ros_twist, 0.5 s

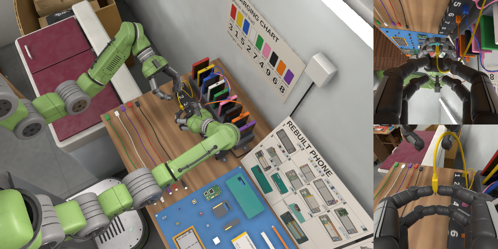R 594 31 154, -18 81 -55, 98 21 0, 3, tips 18 -10 130, 18 9 130, -18 6 129, -18 -6 129. L 580 81 234, 16 -85 -50, 98 19 0, 24, tips 18 20 147, 18 -20 146, -18 -20 147, -18 20 146. Base. Camera 366 -433 1172, 19 37 -91, 87 -49 -2

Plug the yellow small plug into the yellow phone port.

right_twist: {linear: {x: -0.002, y: 0.000, z: 0.003}, angular: {x: 0.01, y: -0.01, z: 0.00}}
right_gripper: {position: 0.000}
right_thumb: {thumb_x: 0.000, thumb_y: 0.000, thumb_z: 0.000}
right_index: {index_x: 0.000, index_y: 0.000, index_z: 0.000}
right_middle: {middle_x: 0.000, middle_y: 0.000, middle_z: 0.000}
right_ring: {ring_x: 0.000, ring_y: 0.000, ring_z: 0.000}
left_twist: {linear: {x: 0.000, y: 0.000, z: 0.000}, angular: {x: 0.00, y: 0.00, z: 0.01}}
left_gripper: {position: 0.024}
left_thumb: {thumb_x: 0.000, thumb_y: 0.000, thumb_z: 0.000}
left_index: {index_x: 0.000, index_y: 0.000, index_z: 0.000}
left_middle: {middle_x: 0.000, middle_y: 0.000, middle_z: 0.000}
left_ring: {ring_x: 0.000, ring_y: 0.000, ring_z: 0.000}
cmd_vel: {linear: {x: 0.000, y: 0.000}, angular: {z: 0.000}}
